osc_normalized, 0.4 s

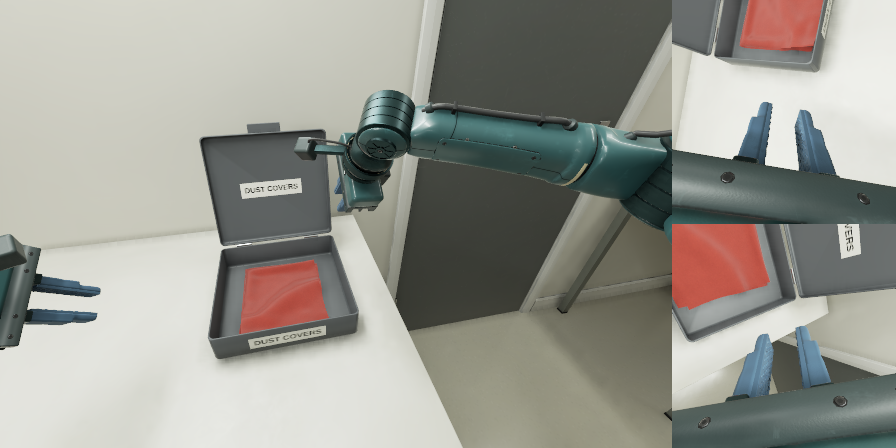R 575 -123 1122, 61 10 -78, 79 -1 62, 24. L 453 265 1066, 47 -42 -78, -85 0 -52, 24. Base. Head -11 34. Camera 116 -17 1387, 81 -16 -57, -20 -98 0

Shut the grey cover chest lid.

[0.095, -0.017, 0.214, -0.103, -0.097, -0.064, 0.57, -0.169, 0.250, 0.093, 0.000, -0.056, 0.004, 0.57, 0.000, 0.000, 0.000, 0.000, 0.000]
